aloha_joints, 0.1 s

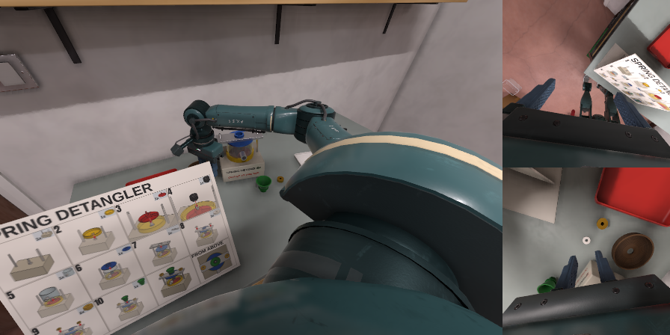R joints 68 57 -72 88 -102 89 -67, 493 -348 111, 0 0 -100, 99 11 0, 33. L joints 132 42 -113 89 -60 97 -137, 464 230 390, 0 0 -100, 0 -100 0, 110. Torso joints 456. Base. Head -51 41. Camera 82 -65 551, 47 -58 -66, -78 -63 0
[2.305, 0.725, -1.968, 1.557, -1.042, 1.701, -2.384, 1.00, 1.185, 0.997, -1.251, 1.543, -1.774, 1.559, -1.172, 0.30, 0.456, 0.000, 0.000, 0.000, -0.893, 0.723]

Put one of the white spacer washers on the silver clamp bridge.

[2.306, 0.725, -1.968, 1.558, -1.042, 1.700, -2.384, 1.00, 1.121, 0.975, -1.273, 1.514, -1.813, 1.476, -1.178, 0.30, 0.456, 0.000, 0.000, 0.000, -0.890, 0.722]
